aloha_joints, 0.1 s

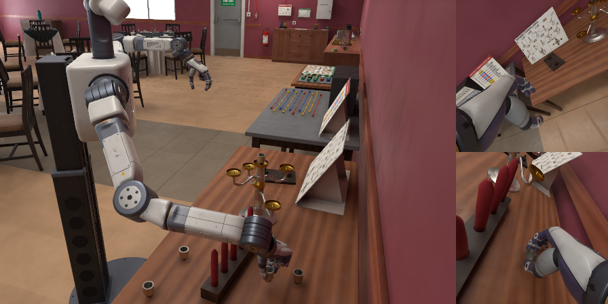R joints 17 49 5 58 79 -75 -73, 501 -562 64, 0 0 -100, 76 65 0, 22, tips 15 28 124, 25 65 125, 6 64 125, -10 42 56, -22 42 51. L joints 39 104 -32 120 106 -54 -4, 430 400 373, 0 0 -100, -91 42 0, 55, tips 15 -12 125, 24 -82 125, 6 -82 126, -10 -40 66, -21 -39 59. Torso joints 720. Base. Camera 223 -1291 769, 19 90 -40, 98 -20 2
[0.682, 1.821, -0.566, 2.093, 1.848, -0.943, -0.076, 0.58, 0.015, -0.012, 0.125, 0.024, -0.082, 0.125, 0.006, -0.082, 0.126, -0.010, -0.040, 0.066, -0.021, -0.039, 0.059, 0.289, 0.859, 0.091, 1.012, 1.383, -1.306, -1.270, 0.23, 0.015, 0.028, 0.124, 0.025, 0.065, 0.125, 0.006, 0.064, 0.125, -0.010, 0.042, 0.056, -0.022, 0.042, 0.051, 0.720, 0.000, 0.000, 0.000]

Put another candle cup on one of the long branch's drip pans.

[0.682, 1.822, -0.567, 2.092, 1.849, -0.941, -0.078, 0.58, 0.015, -0.012, 0.125, 0.024, -0.082, 0.125, 0.006, -0.082, 0.126, -0.010, -0.040, 0.066, -0.022, -0.039, 0.059, 0.303, 0.885, 0.085, 1.071, 1.397, -1.366, -1.248, 0.08, 0.017, 0.044, 0.120, 0.023, 0.056, 0.123, 0.006, 0.058, 0.122, -0.010, 0.043, 0.056, -0.021, 0.042, 0.051, 0.720, 0.000, 0.000, 0.000]
